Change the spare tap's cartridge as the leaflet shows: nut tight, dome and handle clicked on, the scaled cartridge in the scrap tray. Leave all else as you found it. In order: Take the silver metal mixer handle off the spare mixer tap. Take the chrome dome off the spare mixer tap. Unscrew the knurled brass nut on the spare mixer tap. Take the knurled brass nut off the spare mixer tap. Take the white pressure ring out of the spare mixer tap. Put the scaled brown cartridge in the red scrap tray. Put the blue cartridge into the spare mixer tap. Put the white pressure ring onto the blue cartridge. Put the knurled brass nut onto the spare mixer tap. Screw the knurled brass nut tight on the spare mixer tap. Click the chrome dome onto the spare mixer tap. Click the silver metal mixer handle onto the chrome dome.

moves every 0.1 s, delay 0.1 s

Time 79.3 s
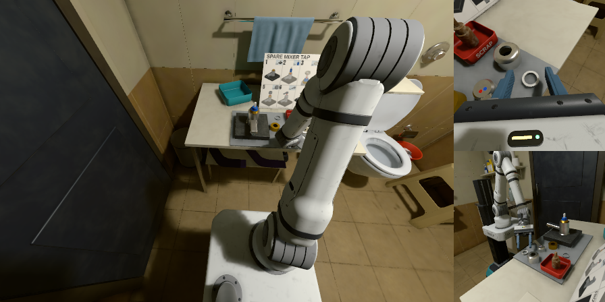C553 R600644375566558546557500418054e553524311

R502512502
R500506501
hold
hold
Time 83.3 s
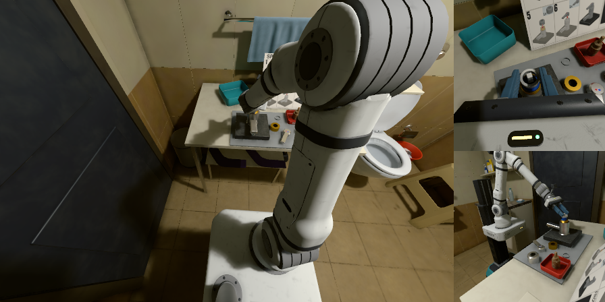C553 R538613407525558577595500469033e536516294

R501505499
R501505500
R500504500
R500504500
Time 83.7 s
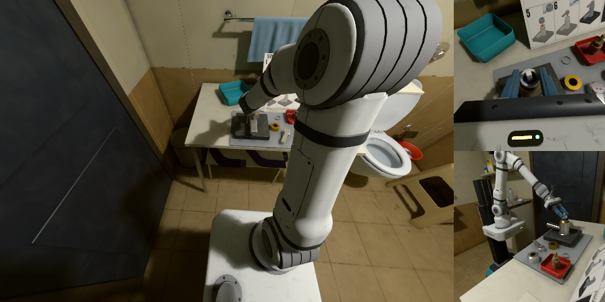C553 R538615407525558577595500469033e536516295

R500504500
R500505500
R500505500
R500504500
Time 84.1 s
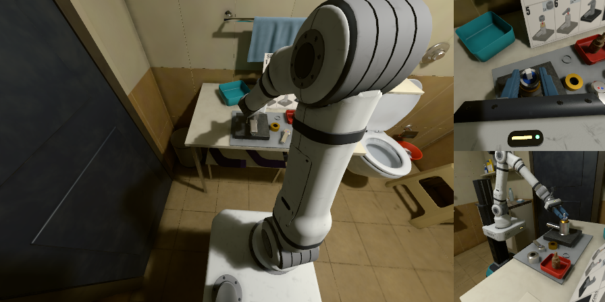C553 R538617407525558577595500469033e536517296

hold
hold
R500502500500500501511
hold
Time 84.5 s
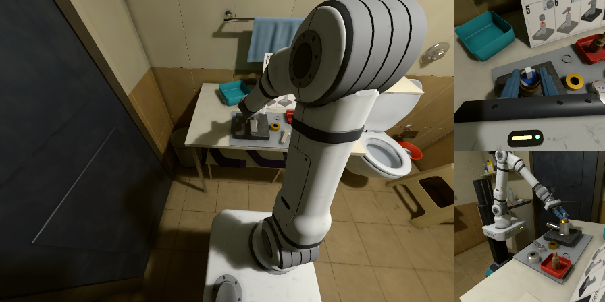C553 R538618407526558577595500469033e536517297

hold
hold
R500497499
R500488494497502501500
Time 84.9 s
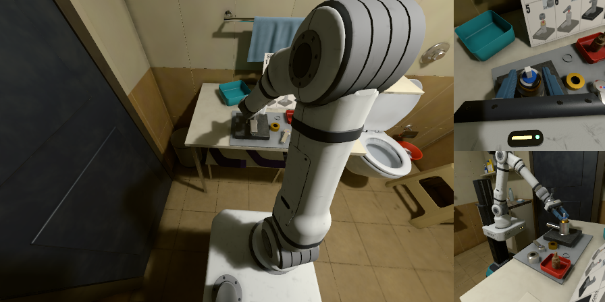C553 R538618407525558577595500469044e536517297

R500479490494506502522
R501476488492508503500
R503479488490510504500
R508482489489511505500
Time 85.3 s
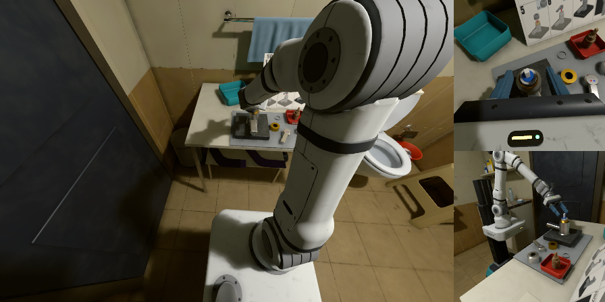C553 R539611404529564571593500462062e537515291

R514486489489513506500
R520494492490514506500
R523502496490515506500
R524509498490515507500
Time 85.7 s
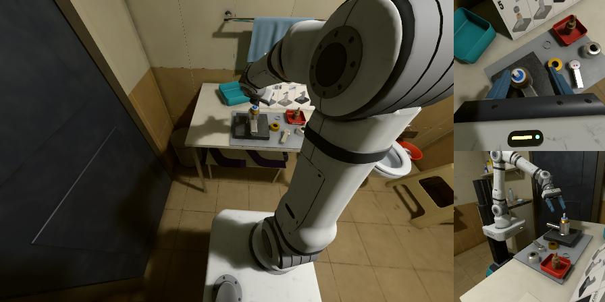C553 R544605399535576555584501446066e538514288

R523514500491515508500
R522516501492515508500
R520518501492515508500
R519519502492515508500
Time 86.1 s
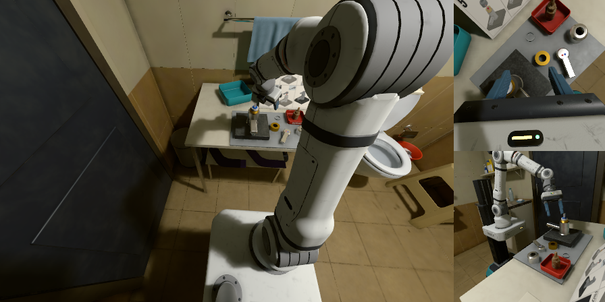C553 R554610399536586535570501428066e540516296

R518520502493515509500
R517521502494515510500
R516521502494514510500
R514522503494514511500
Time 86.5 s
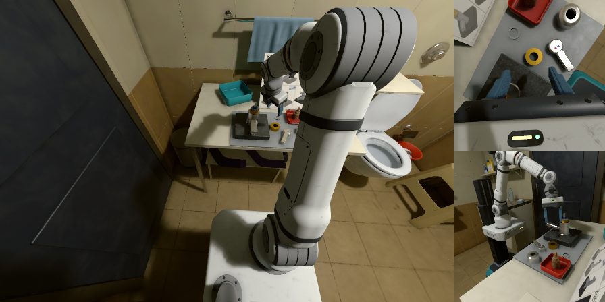C553 R562619400529594518551501414066e543521306

R513524503495514511500
R512525503495514512500
R511525503496514512500
R508525503497513512500
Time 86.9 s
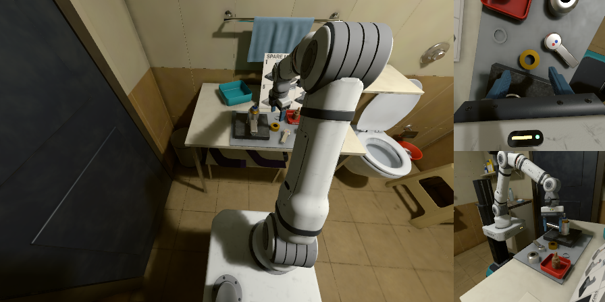C553 R568629401515599505532500405066e549527316

R504524502498511511500
R502518501499508508500
R501509500
R500501500500501501500
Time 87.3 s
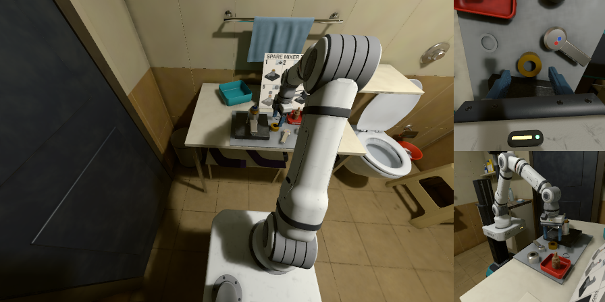C553 R570639402501600500516500401066e554532323

hold
R500500500
R500505499
R499513499
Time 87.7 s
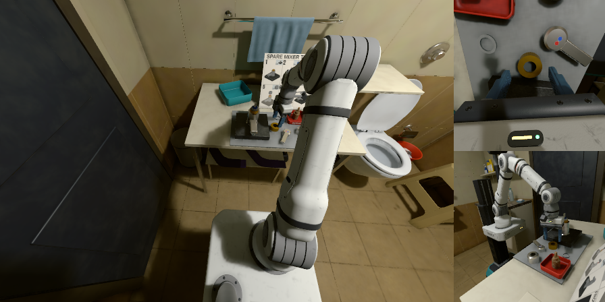C553 R570639402500600500515500401066e555532323

R499519500
R499521500
R500517500
R500513500
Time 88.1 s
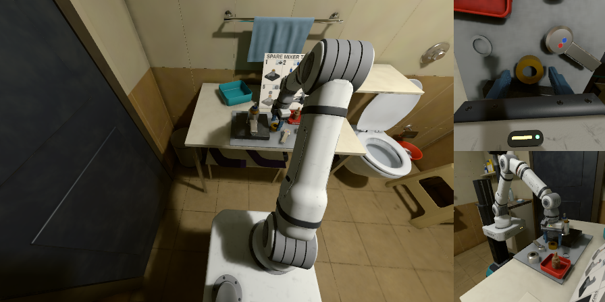C553 R570647402500600500515500401066e555535326

R500508500
hold
hold
R500500500500500500460
